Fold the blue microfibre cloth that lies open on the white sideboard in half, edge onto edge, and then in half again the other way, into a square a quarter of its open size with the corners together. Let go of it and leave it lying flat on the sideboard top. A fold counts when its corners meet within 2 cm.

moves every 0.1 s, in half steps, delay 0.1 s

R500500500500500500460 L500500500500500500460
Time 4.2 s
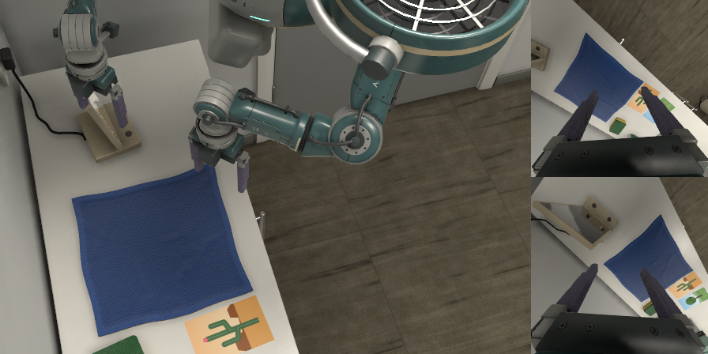C560 R425795455500600500588500452080e427736511 L483794420500600500588500452080e537736407

R499502490503486501460 L498502501500504500460
R496506476503464503460 L499506503500512500460
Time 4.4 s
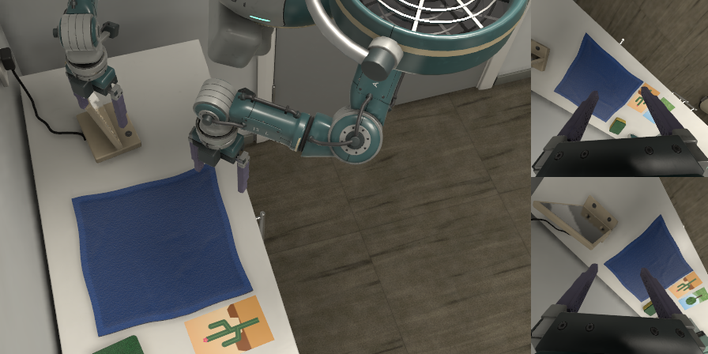C560 R425795455500600501589501455080e427736510 L483794420500600500587500451080e537736407

R492510458506442504500 L497510503500518500500
R490514446509424508460 L496514506500524500500
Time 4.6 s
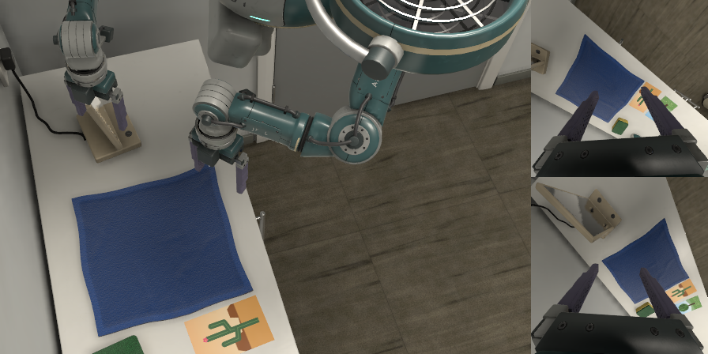C560 R425796452498600502595502468073e426736508 L482795420500600500585500447075e536736407

R490514438510414509462 L496516506500528500460
R490514438510412509500 L496516508500528500500
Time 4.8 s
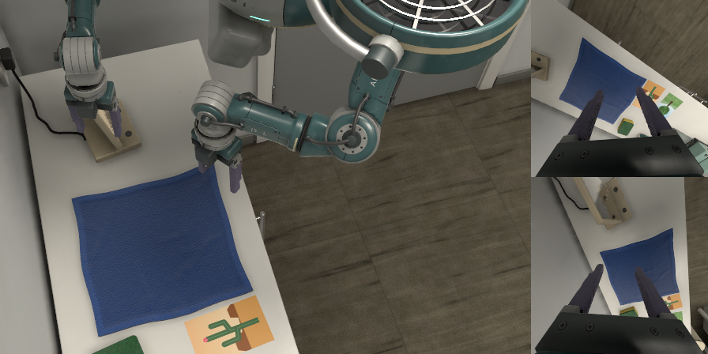C560 R423798444493600505600507506051e424737496 L482797421500600500578500437052e535736407

R487514437509412508500 L496516506500528500500
R487514437509412508500 L496516506500528500500
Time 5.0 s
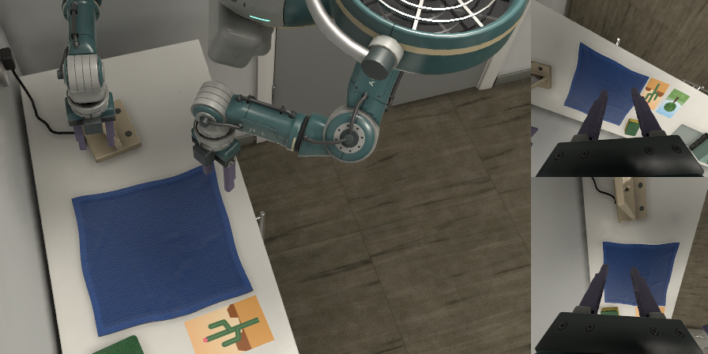C560 R422800437488599506592509538033e424736489 L481799422500600500571500429034e535736407

R488514434510412509500 L496516506500528500500
R491514436510412509500 L496516506500528500500
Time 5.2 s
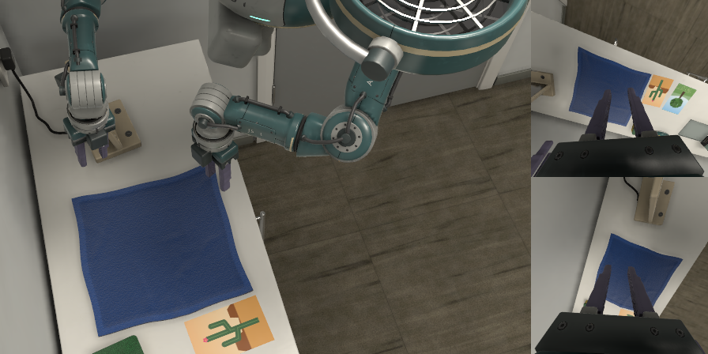C560 R421801430483598505575509566031e424735482 L481800422500600500563499422030e534735408

R488514434509410508500 L496516506500528500500
R489514436509412508500 L496516506500528500500
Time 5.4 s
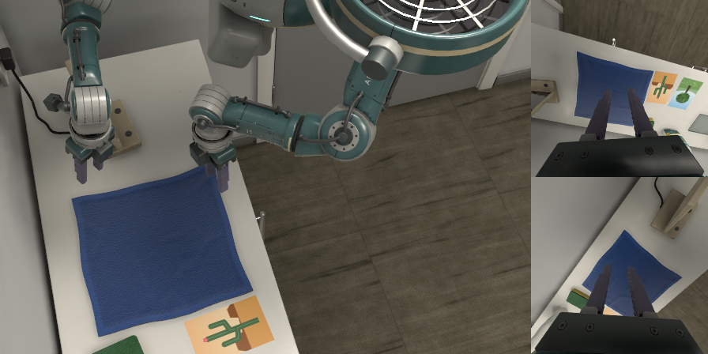C560 R420803423479598502549508587031e425734476 L480802423500600500554499416030e533735408

R490514434510412509500 L496516506501528502500
R492514433510410509500 L496516506501528502500
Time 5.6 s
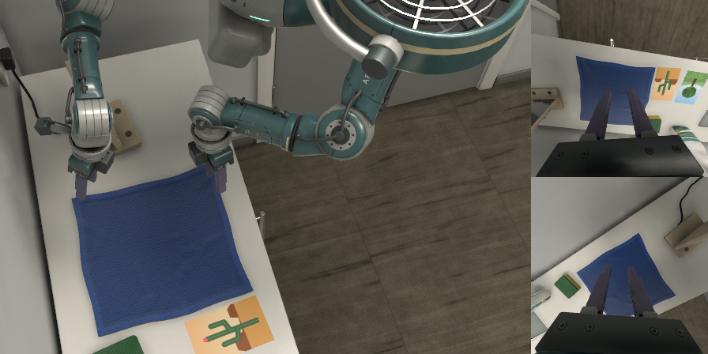C560 R419804416476597499519506598031e426733470 L480804423500600500545500411030e533735408

R492512439509420508500 L496514506500524500500
R492510452508434506500 L496512506500520500500
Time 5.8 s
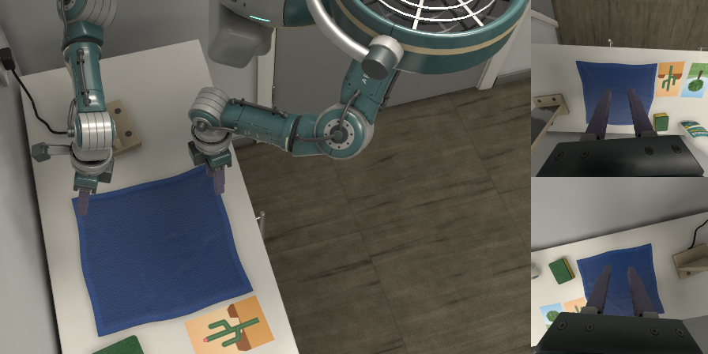C560 R418806410474596495488502599031e428731465 L479805424500600500537500407030e532735408

R496506468503456503500 L497508503500514500500
R500502487501482502500
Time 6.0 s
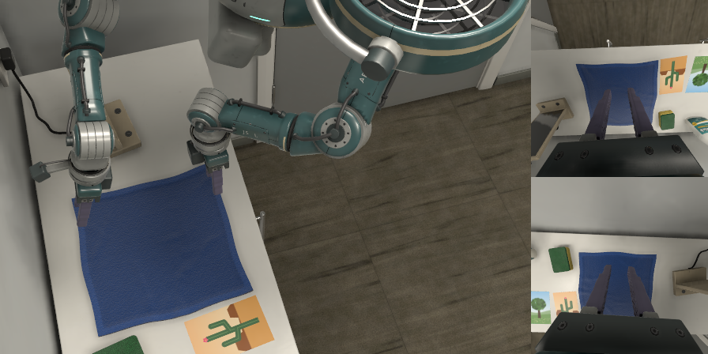C560 R417806406474596492471500596031e429730463 L479806424500600500531500405030e531735409

R501500497
R500500500500500500500
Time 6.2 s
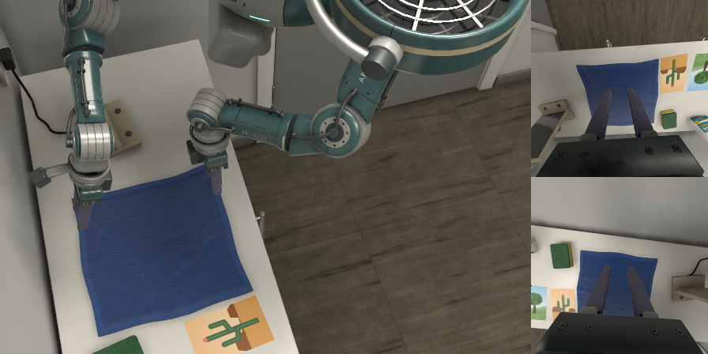C560 R418806405473596492469500595031e429730463 L479806424500600500531500405030e531735409

hold
hold
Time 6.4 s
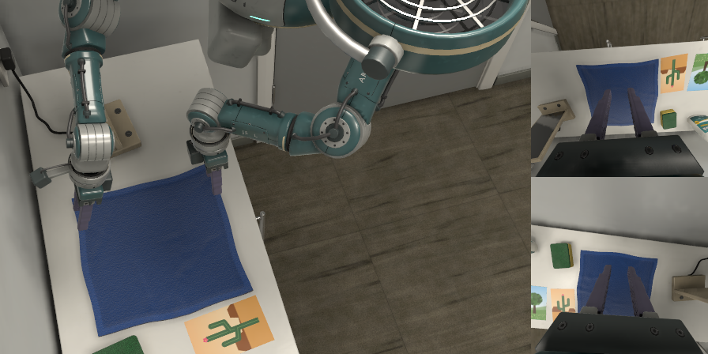C560 R417806405474596492469500595031e429730463 L479806424500600500531500405030e531735409

R500504500 L502504499
R500514500e500514500 L500514500e499510496
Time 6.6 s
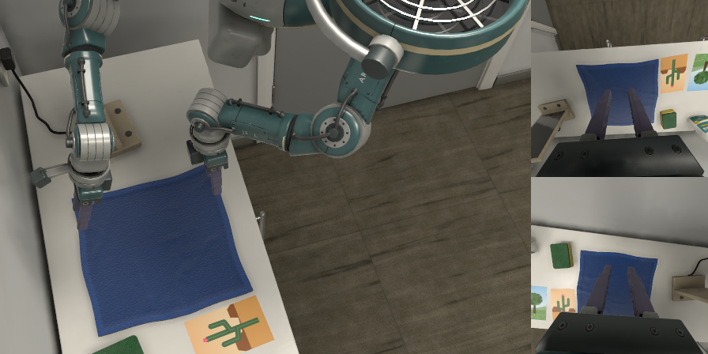C560 R417807405474596492469500595031e430730463 L479807424500600500531500405030e531735409

R500528500e498530501 L500528500e499526496
R500540500e499542503 L500538500e499540498
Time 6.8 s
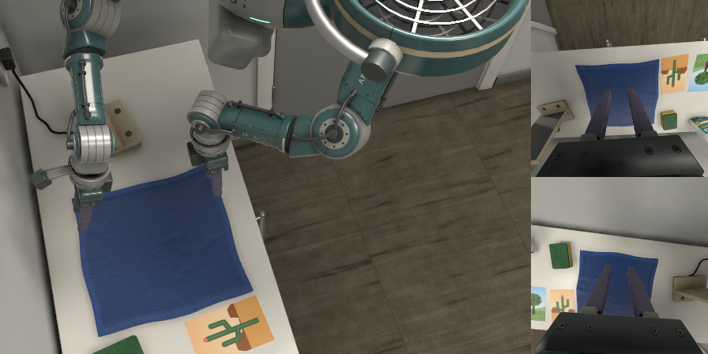C560 R417810405474596492469500595031e430733463 L479810424500600500531500405030e531738408

R500548500e502544499 L500548500e501544502
R500554500e506546498 L500554500e499546504
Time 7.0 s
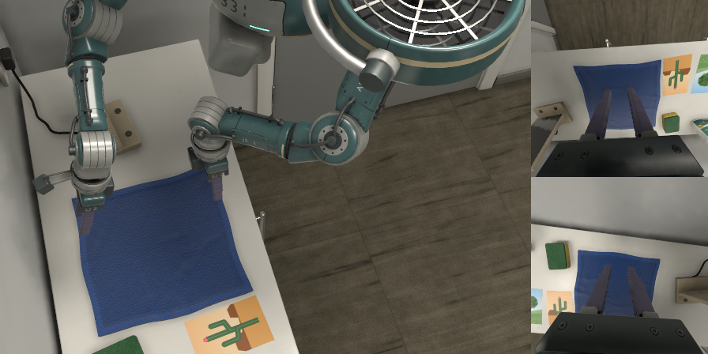C560 R417815405474596492469500595031e430738463 L479815424500600500531500405030e531743409

R500550500e504544499 L501548502e499544503
R500542500e500542500 L500542500e500542500
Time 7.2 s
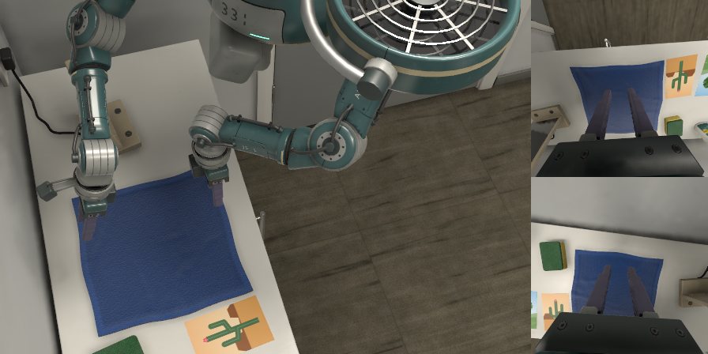C560 R417819405474596492469500595031e430741462 L479819424500600500531500405030e531745409

R500540500e498542501 L500540500e500542500
R500540500e498542501 L500540500e500542500
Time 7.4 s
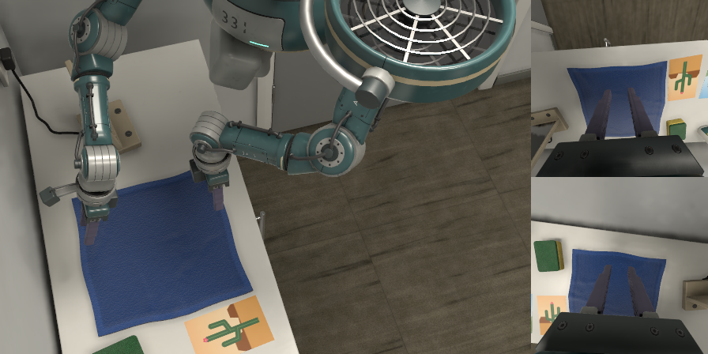C560 R417825405474596492469500595031e430747462 L479825424500600500531500405030e531752409

R500544500e500544500 L500544500e500544500
R500544500e500544500 L500546500e500544500
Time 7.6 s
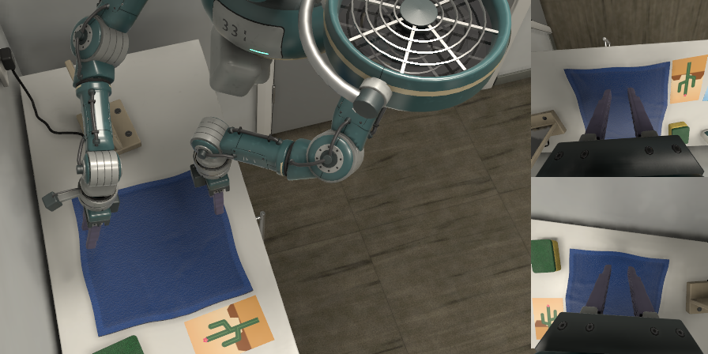C560 R417830405474596492469500595031e430752462 L479830424500600500531500405030e531757409

R500544500e500544500 L500544500e500544500
R500542500e500542500 L500542500e500542500
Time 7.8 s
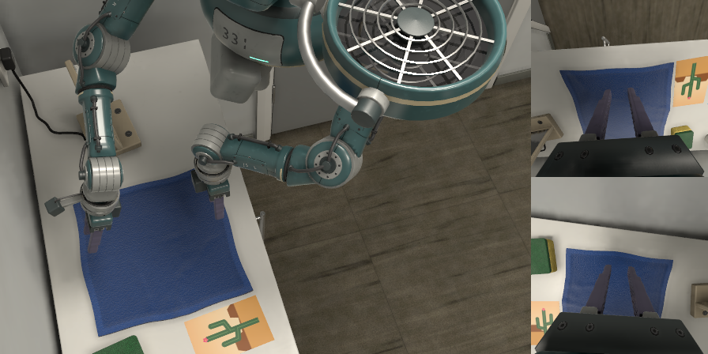C560 R417835405474596492469500595031e430757462 L479835424500600500531500405030e531762409

R500540500e500542500 L500540500e500540500
R500536500e498540501 L500536500e499540498
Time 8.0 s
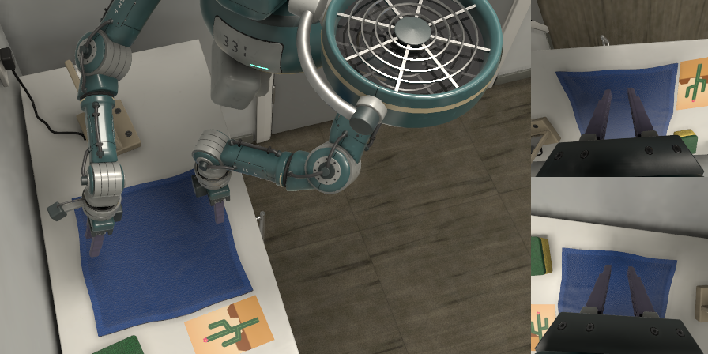C560 R417839405474596492469500595031e430761462 L479839424500600500531500405030e531766409

R500528500e493538504 L500528500e501538496
R500516500e492524503 L500516500e501524496
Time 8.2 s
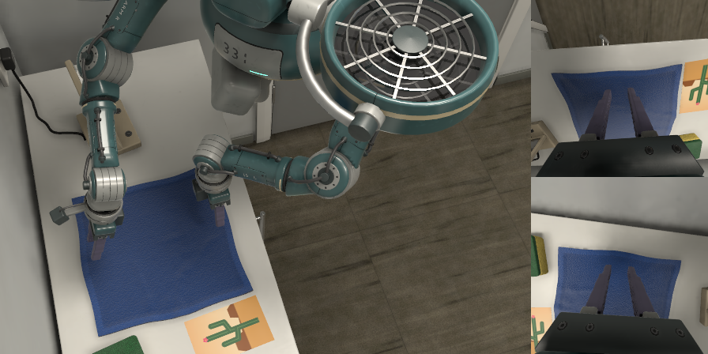C560 R417842406474596492469500595031e430766463 L479842424500600500531500405030e531770409

Re498508501
hold
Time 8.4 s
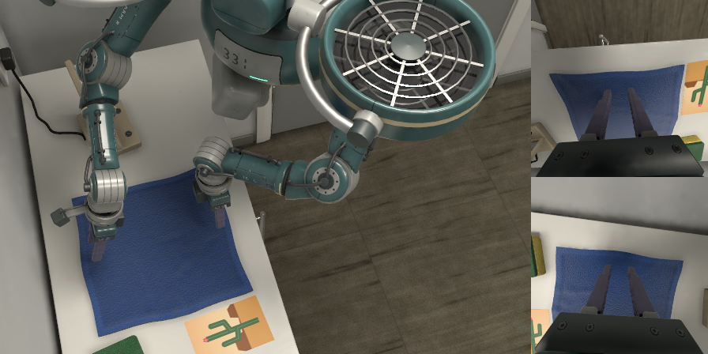C560 R417843405473596492469500595031e429767463 L479843424500600500531500405030e531771408

hold
hold
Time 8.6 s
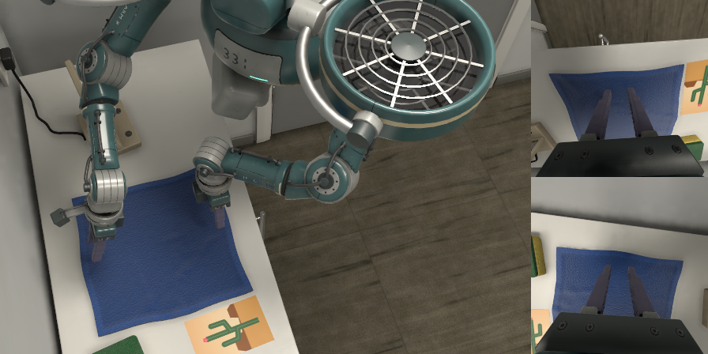C560 R418843405474596492469500595031e429767463 L479843424500600500531500405030e531771408

R500506500 L500506500
R501534502 L501536502
R503562503 L501566502502500499500
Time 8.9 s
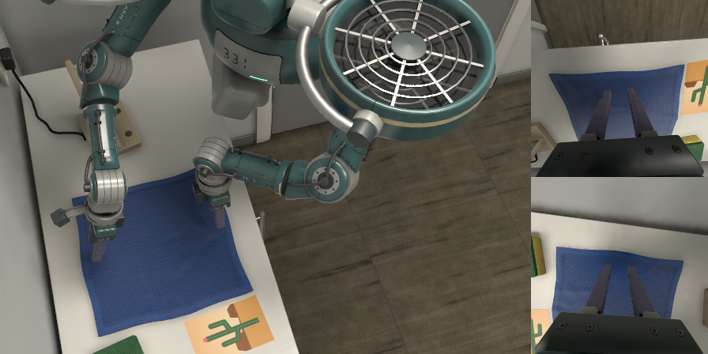C560 R417844405474596492469500595031e431767462 L479844424500600500531500405030e531772409

R503566503 L501568504
R501554502 L501554502
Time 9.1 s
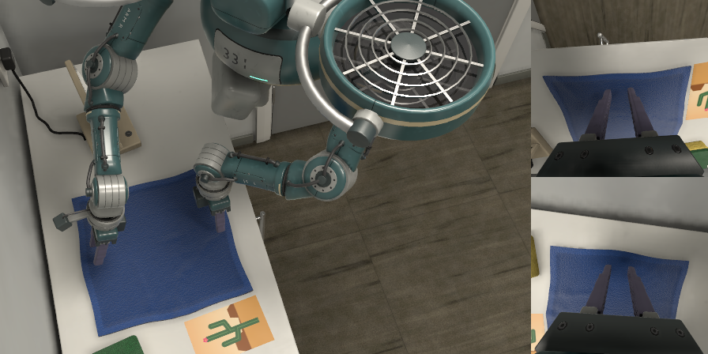C560 R418851406474596492469500595031e435769460 L479852425500600501531500405030e530774413

R500536500 L500536500
R500522500 L500520500
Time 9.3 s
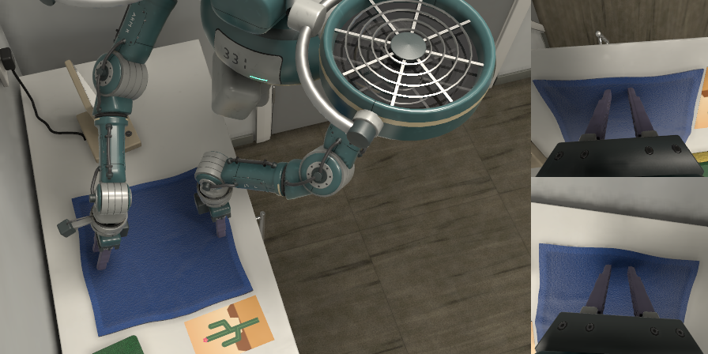C560 R418856406474596492469500595031e438769458 L479856425500600501531501405030e529775414

L499508498
hold
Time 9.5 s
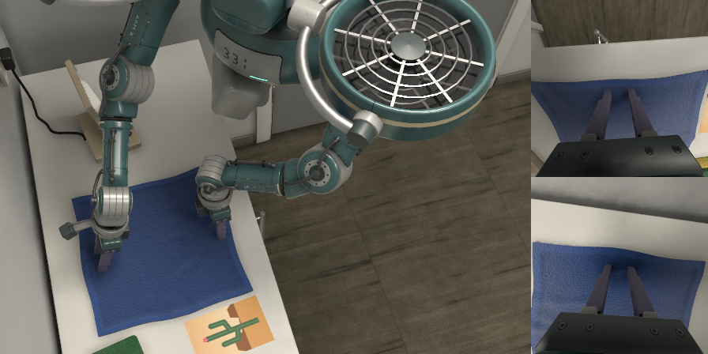C560 R418858406474596492469500595030e440769457 L479858425500600501531501405030e529775415

R501506502500500500490 L502506499500500500490
R501506502500500500490 L502506499500500500490
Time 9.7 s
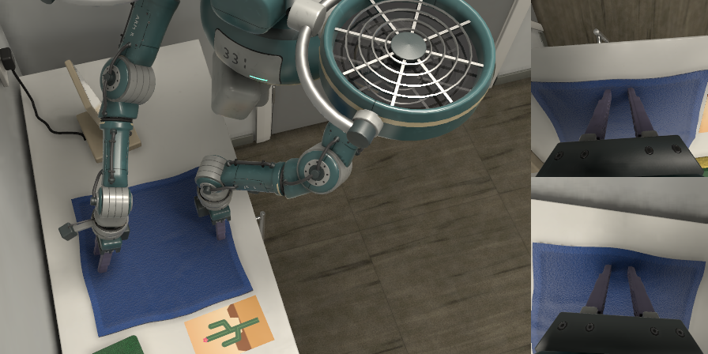C560 R418858406474596492469500595030e440769456 L479858425500600501531501405030e529775415

R501506502499500498490 L502506499500500500490
L502506499500500500490
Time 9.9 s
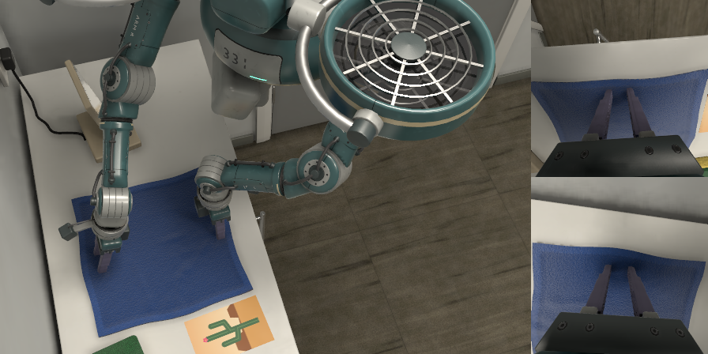C560 R418858405474596491469500595023e440769456 L479858425500600501531500405020e529775415

R502506506500502500490 L503506501500500500490
R502506506500500500490 L503506501500500500492
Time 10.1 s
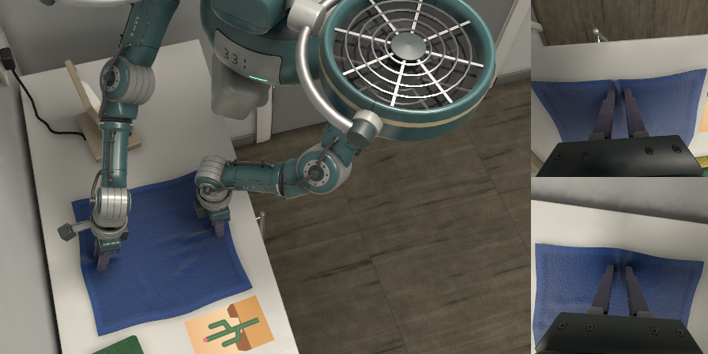C560 R418858405474596491470500595014e440769456 L479858425500600500530500405011e529775415

R502506506500500500493 L505506503500500500494
R502506506500500500494
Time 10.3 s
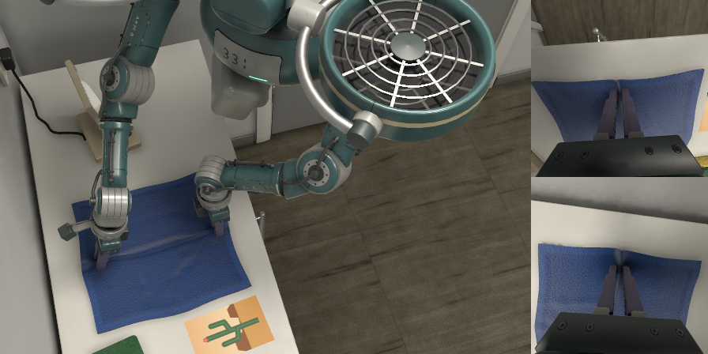C560 R418858405474596491469501595006e440769457 L479858425500600500530500405005e529775415

hold
hold
hold
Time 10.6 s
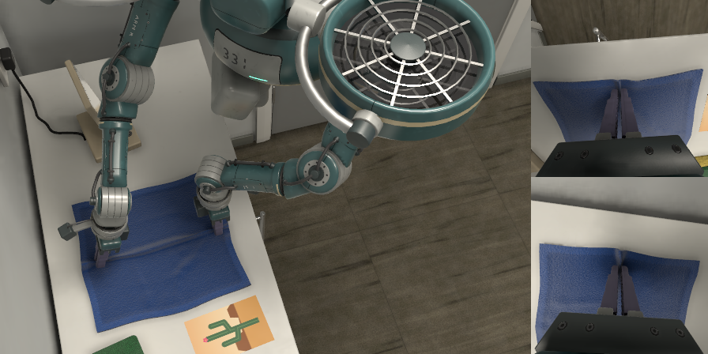C560 R418858405474596491469501595005e440769457 L479858425500600500530500405005e529775415

R504506505502500499490 L504506501499500498490
hold
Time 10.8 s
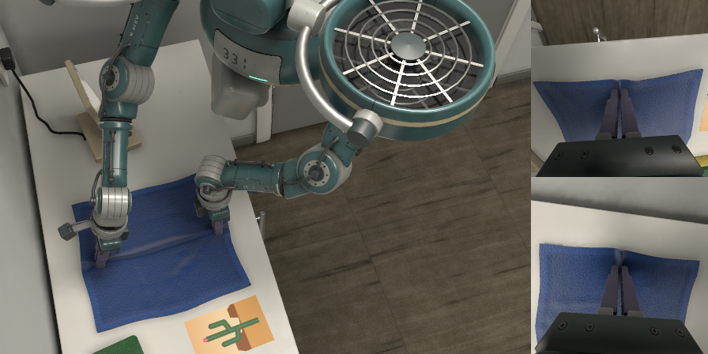C560 R418858405474596491469500595004e440769457 L479858425500600500530500405004e528775415

hold
hold
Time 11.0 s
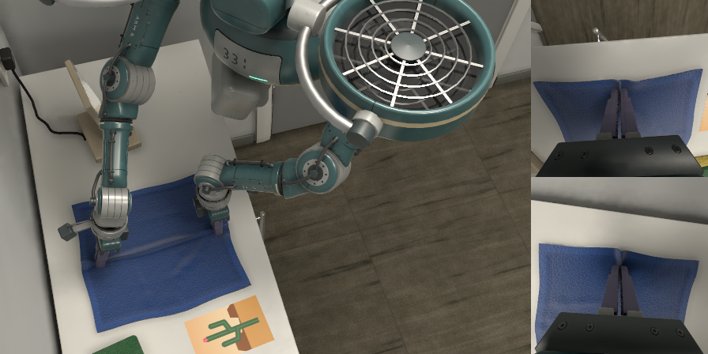C560 R418858405474596492469500595004e440769456 L479858425500600500530500405004e528775415

hold
R501474502499504498500 L505472496500502500500
R499442503497508499500 L504438488497506499500
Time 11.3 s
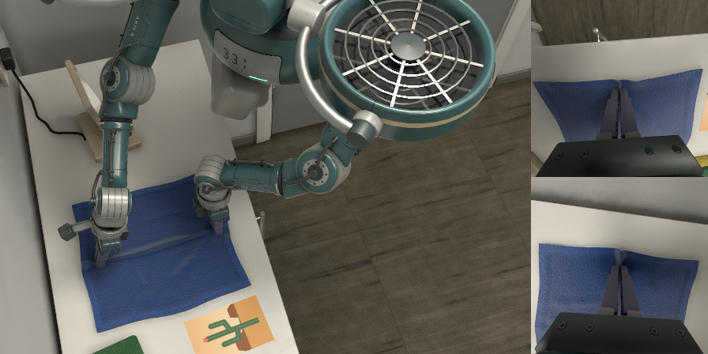C560 R418857405474596492469500595004e440769456 L479858425500600500530500405004e528775415

R490418501496512499500 L498416475496512499500
R486410503494518500500 L496410463495518497500
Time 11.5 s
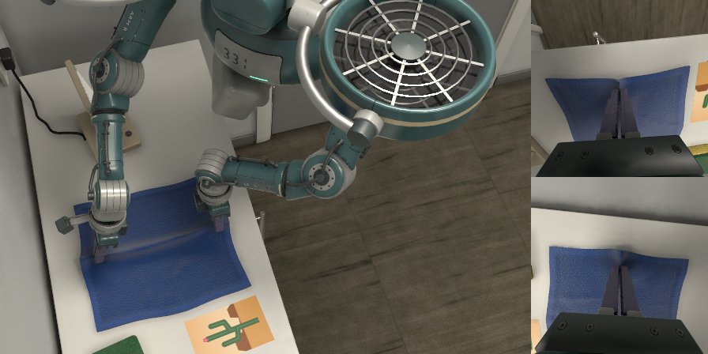C560 R417848406474596491474502597004e432768462 L479847422500600498526498403004e531772410

R484412503493524498500 L496414451492524496500
R482420504493530498500 L494420439491528497500e495450455
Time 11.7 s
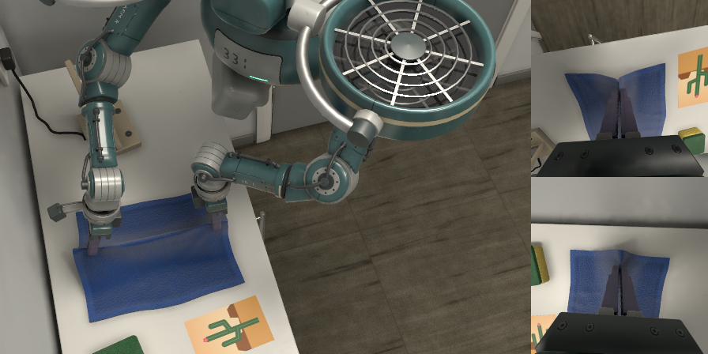C560 R416838406474596490482505598004e427766465 L479838417501600496517496402003e531768405

R480432504491532499500 L490432432491532499500
R482444504489534499500 L487444429491534499500
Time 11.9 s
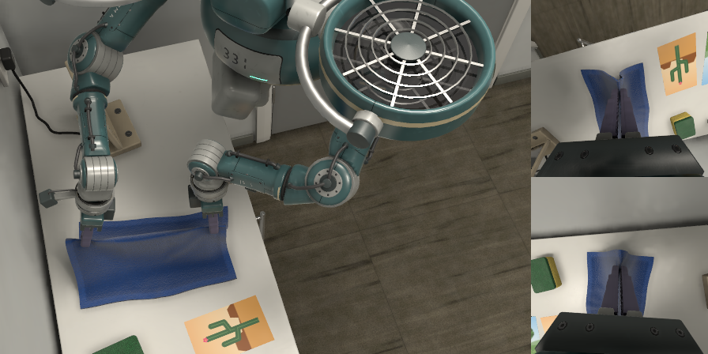C560 R414831406473596490493508599004e424764467 L477830410500600492506492400003e530763400

R487454504490536501500 L485456429489534499500
R489464504492536501500 L482464428489534499500
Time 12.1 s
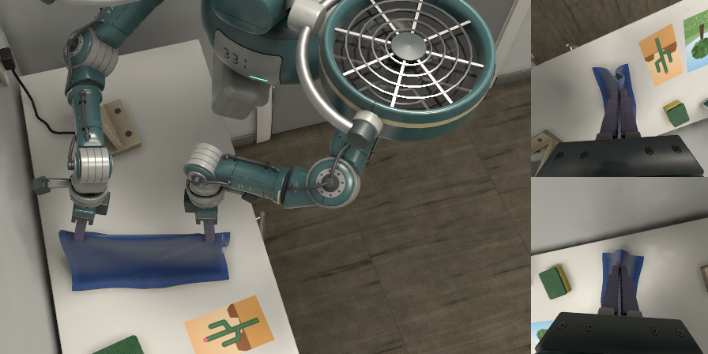C560 R412827407472595490503511599004e423764468 L476826404500599490497490401003e530760399

R491472505492536501500 L480472427490536501500
R493478504492534503500 L478476427491536503500
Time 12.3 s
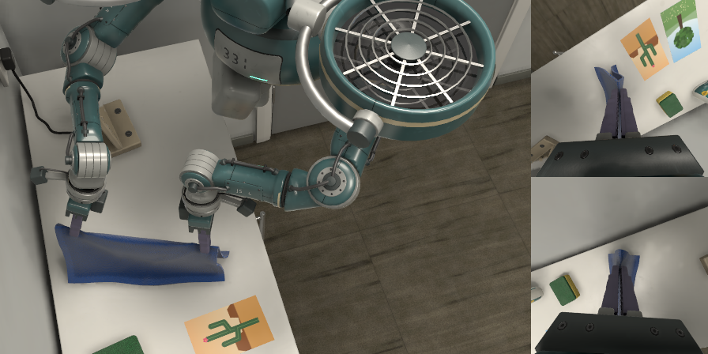C560 R411822407470595491520515597004e422763468 L474822395498599486481486403003e530755396

R495482504492534503500 L474482429491536503500
R498486501492534503500 L472486429491534503500
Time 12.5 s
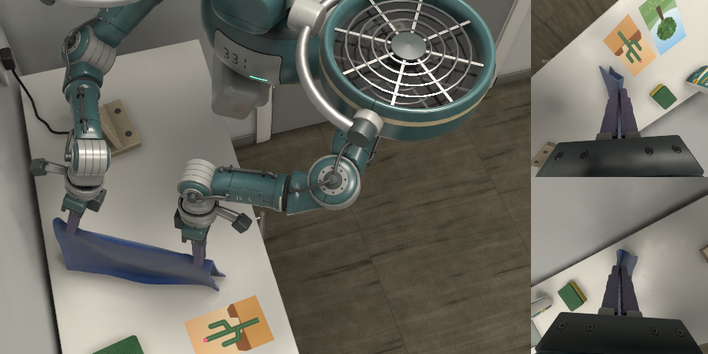C560 R411821408469595492528518594004e422763468 L472820389495599484471483406003e530754395

R500492500492530503500 L474490441492530503500
R503496503494524502500 L481494456494524502500
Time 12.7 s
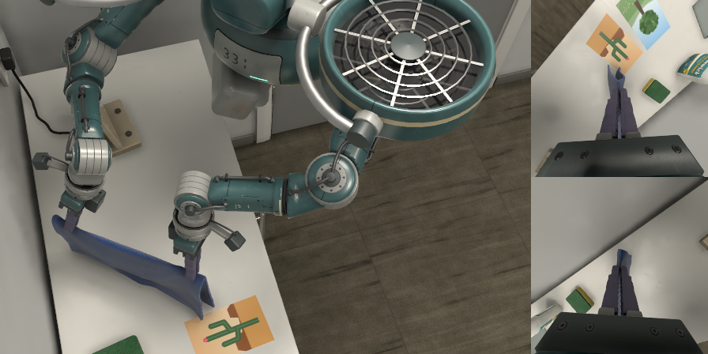C560 R410819407467594493542521588004e423763467 L468819380492598481458480411004e528751395

R511504520499514503500 L497504492497514503500
R521514537 L516514528
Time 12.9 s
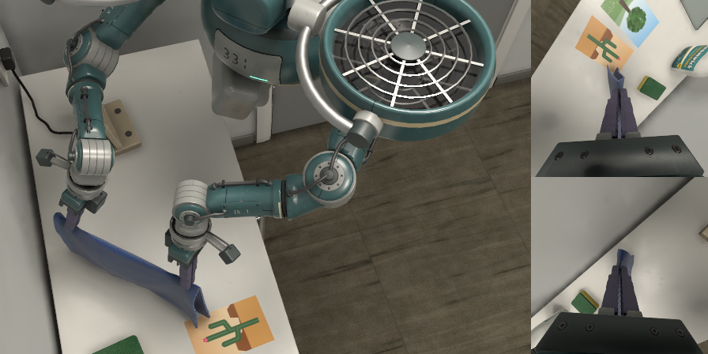C560 R411819409465594494547523586004e424764468 L467819378490598481454478414004e528751394

R533524561496502501500 L534526558496502501500
R539532573492500503500 L541532573492500503500
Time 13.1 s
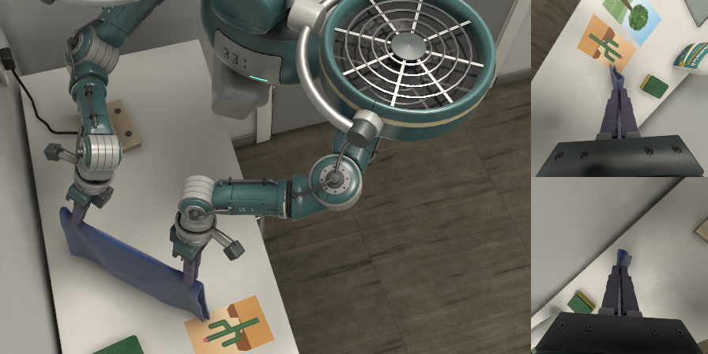C560 R415821415465593493547524585004e423767473 L471821384489597479453476415004e532753394

R543540576491500505500 L543538578491500505500e535528503
R541546573490500508500 L542546575489500506500
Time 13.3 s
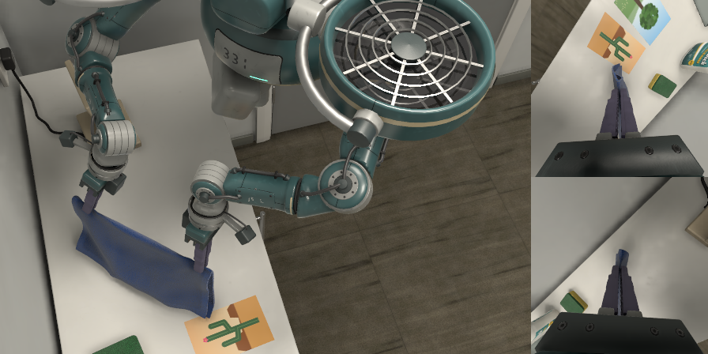C560 R419825423463592490546528584004e422769482 L475825392487596476454472416004e536756394

R539554567489500506500 L540554569489500506500
R537560566487500506500 L537560566487500506500
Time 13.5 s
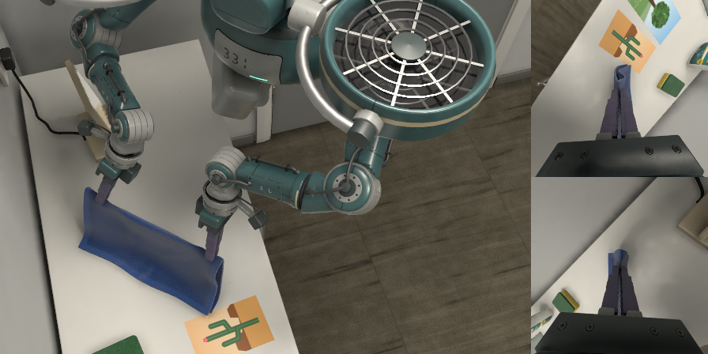C560 R423831431461591486545533583004e423771489 L480831400485595472455468417003e539761396

R534566563486500509500 L536566562485500507500
R532572559484500510500 L532572559484500510500
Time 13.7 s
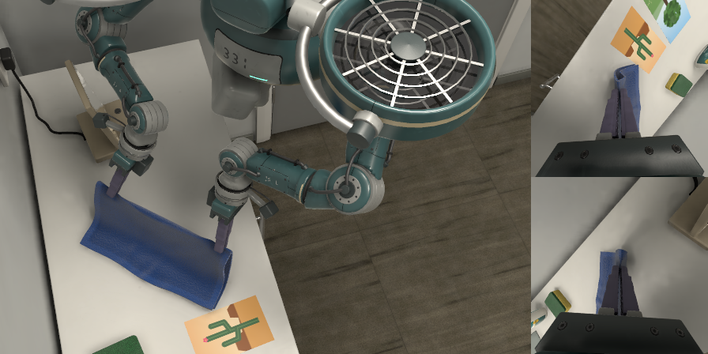C560 R427838437458589481544538581004e425773496 L483838407482593467456463419003e540766400

R527572550484502510500 L527572550482500510500
R523566543484500508500 L523564543482502510500
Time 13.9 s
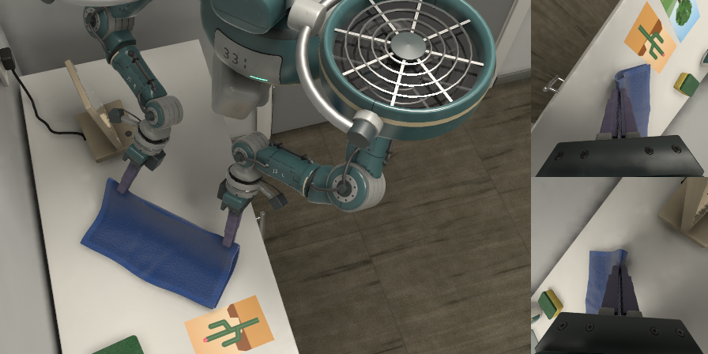C560 R430846443455586476543544579004e428775501 L486846412479590461457456421003e541772405

R518554534484500508500 L519554532484502508500
R514542523484500510517e522512516 L514542523485500507516
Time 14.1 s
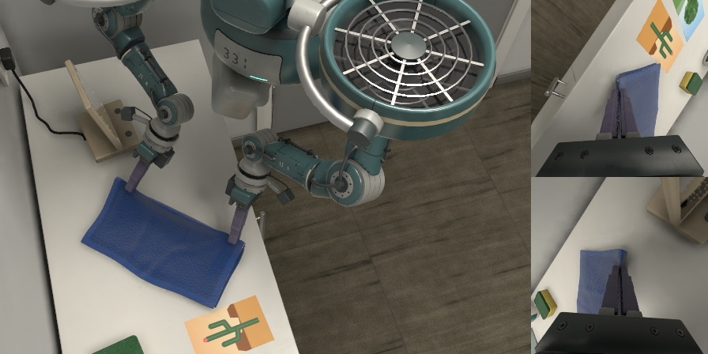C560 R432852447453583471542550576004e431777504 L489852416476587456458450424003e542776411

R508524510 L506524511491500505500
L501508504497500503500
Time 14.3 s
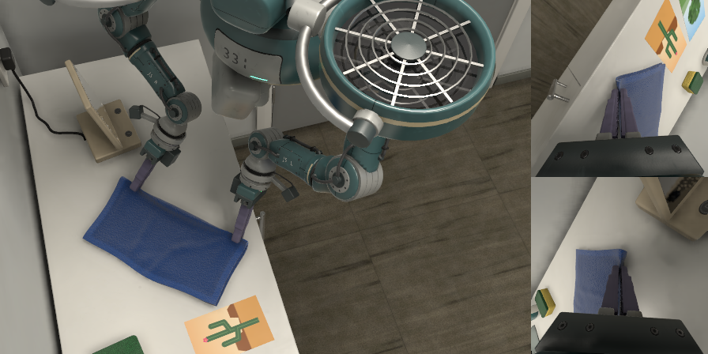C560 R433855449450581468540554574004e433778505 L489855418474584453459446426003e542778414

hold
R500500500
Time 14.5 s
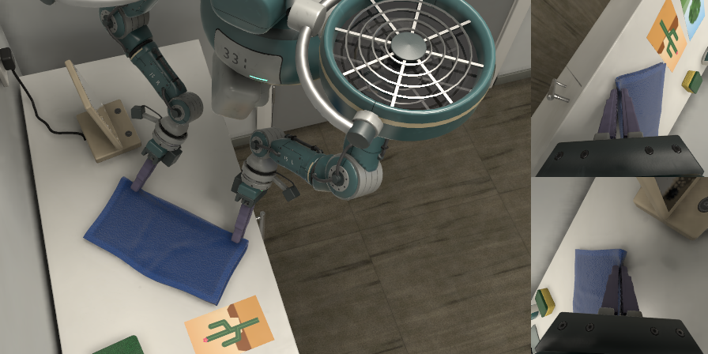C560 R433855449450581468540554574013e433778505 L489855418474584452460446426016e542779414

hold
hold
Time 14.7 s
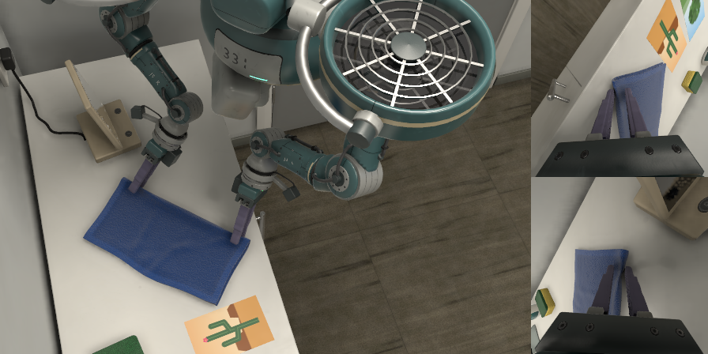C560 R433855449450581468541554574021e433778505 L489855418474584452460446426019e542779414

hold
R503486503503488508500 L508490504
R509470503506474517500 L515478508
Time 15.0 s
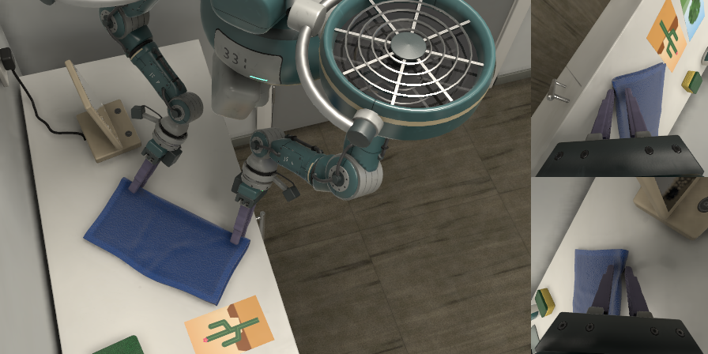C560 R433855449450580468540554574021e433778505 L490855418474584452460446426019e542778414

R516460490511464526500 L529470511e516492484
R519456475513458532540 L542468513
